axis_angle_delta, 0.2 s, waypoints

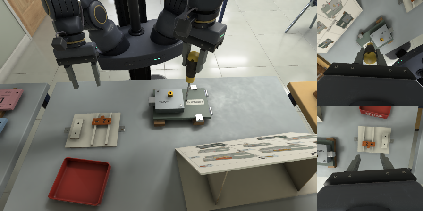R 430 -246 162, 38 -4 -93, -12 -99 0, 60. L 534 64 250, 4 -2 -100, -81 -58 -2, 33. Base. Camera 870 -126 582, -56 15 -82, 28 96 -2

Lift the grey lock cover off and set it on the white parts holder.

right position: 0.0 0.2 -0.1; gripper: 3.6
left position: -0.1 4.0 1.2; rotation: 0.22 -0.98 0.00 3.5; gripper: 2.4
base: 0.0 0.0 0.0
